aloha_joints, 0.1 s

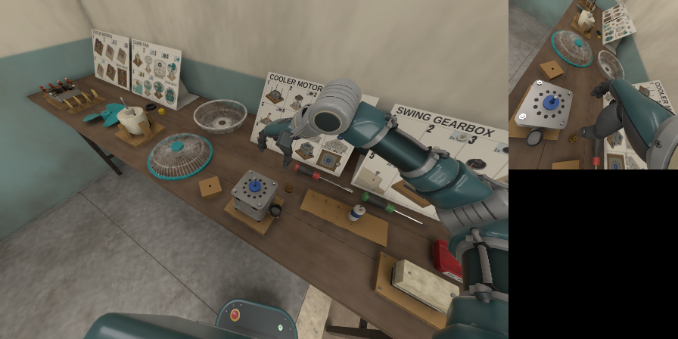R joints 75 35 -62 116 71 -77 21, 488 31 203, 4 1 -100, 59 81 3, 75, tips 16 3 125, 23 92 126, 7 95 125, -10 40 66, -21 39 59. Torso joints 640. Base. Camera 130 15 558, 63 13 -76, 20 -98 0
[1.311, 0.616, -1.084, 2.022, 1.237, -1.343, 0.374, 0.78, 0.016, 0.003, 0.125, 0.023, 0.092, 0.126, 0.007, 0.095, 0.125, -0.010, 0.040, 0.066, -0.021, 0.039, 0.059, 0.640, 0.000, 0.000, 0.000]

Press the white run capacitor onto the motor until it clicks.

[1.193, 0.858, -1.008, 2.210, 1.187, -1.156, 0.226, 0.61, 0.015, 0.012, 0.124, 0.023, 0.083, 0.125, 0.007, 0.083, 0.125, -0.010, 0.040, 0.066, -0.022, 0.040, 0.059, 0.640, 0.000, 0.000, 0.000]
